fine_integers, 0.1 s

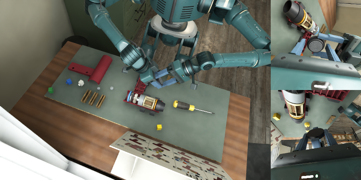R 480 43 158, -25 53 -81, -90 -44 -1, 55. L 476 51 152, 36 -72 -59, 26 -53 81, 72. Base. Camera 973 99 839, -51 -16 -85, -36 93 3
48008,4269,15795,-22994,14284,7411,5542,47647,5129,15198,21552,4994,2619,7152,0,0,0

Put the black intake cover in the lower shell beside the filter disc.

48020,4266,15805,-22991,14292,7417,5198,47506,5409,15450,21550,5002,2633,7152,1,20,6
